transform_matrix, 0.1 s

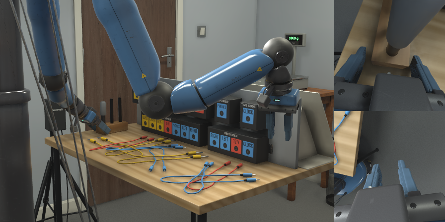R 464 -459 212, 23 12 -97, 48 -88 0, 34. L 471 597 23, 73 12 -67, 16 -99 0, 86. Base. Camera -463 -1266 500, 56 81 -19, 82 -57 0
right matrix: 0.850 0.476 0.227 0.464 0.461 -0.879 0.120 -0.459 0.257 0.003 -0.967 0.212; gripper: 0.034
left matrix: 0.661 0.156 0.734 0.471 0.103 -0.988 0.117 0.597 0.743 -0.002 -0.669 0.023; gripper: 0.086
base: 0.000 0.000 0.000

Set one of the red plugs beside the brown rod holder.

right matrix: 0.850 0.475 0.228 0.464 0.460 -0.880 0.119 -0.459 0.257 0.004 -0.966 0.212
left matrix: 0.661 0.156 0.734 0.451 0.103 -0.988 0.117 0.593 0.743 -0.002 -0.669 0.041; gripper: 0.046
